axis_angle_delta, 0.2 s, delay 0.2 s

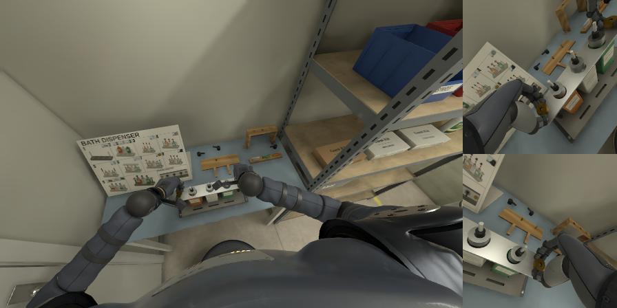R 397 -115 138, 0 1 -100, 99 -13 0, 18, tips 14 30 124, 23 61 124, 7 66 125, -10 40 61, -21 40 55. L 400 145 138, 0 1 -100, -93 36 1, 20, tips 15 -30 123, 24 -66 125, 6 -64 125, -9 -40 61, -21 -40 55. Base. Camera 120 -18 763, 56 -13 -82, -23 -97 0

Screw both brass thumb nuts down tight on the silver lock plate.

right position: 0.1 0.1 0.1; rotation: -0.03 -0.01 -1.00 22.9; gripper: 1.7; thumb: 0.0 -0.1 0.0; index: 0.0 0.1 0.0; middle: 0.0 0.1 -0.1; ring: 0.0 0.0 0.0; little: 0.0 0.1 -0.1
left position: -0.1 0.1 0.0; rotation: -0.03 0.01 -1.00 27.2; gripper: 1.9; thumb: 0.0 0.1 0.0; index: 0.0 -0.1 0.0; middle: 0.0 -0.1 0.0; little: 0.0 0.0 0.0
base: 0.0 0.0 0.0
